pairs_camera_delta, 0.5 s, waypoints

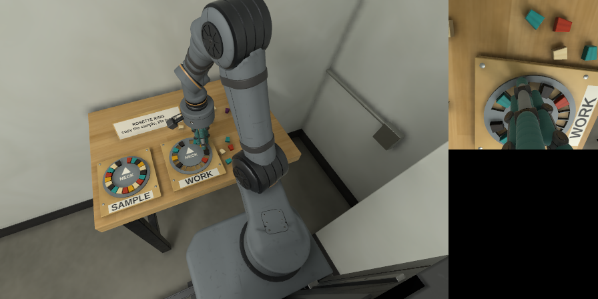R -79 -25 797, 1 56 83, 95 25 -17, 17. Base. Head -22 56. Camera 682, 0 -56 -83

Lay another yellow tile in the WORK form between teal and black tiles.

position x=+0 y=+2 z=+3 rotation rx=-0.4 ry=-0.4 rz=+0.4 grip=-5 | base forward=+0 left=+0 turn_left=+0.0 | head pan=+0.1 tilt=-0.2
